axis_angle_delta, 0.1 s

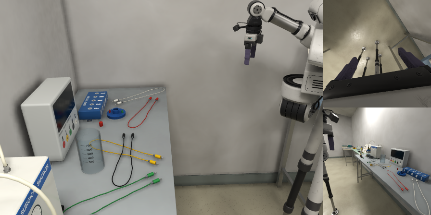R 481 -235 293, 0 0 -100, 0 -100 0, 110. Base. Camera 233 1079 688, 43 -78 -45, -88 -47 -2

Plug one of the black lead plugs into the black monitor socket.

position: 0.0 0.0 0.0
base: 0.3 -0.1 0.2
